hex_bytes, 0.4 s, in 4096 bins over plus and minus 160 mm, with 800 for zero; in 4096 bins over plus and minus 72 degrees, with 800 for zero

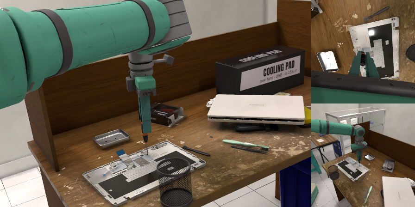R -73 474 1045, -3 100 -1, 24 0 -97, 14. Camera 1323, -3 36 93, 100 9 0

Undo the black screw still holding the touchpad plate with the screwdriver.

7E97CB8007D680328CF50
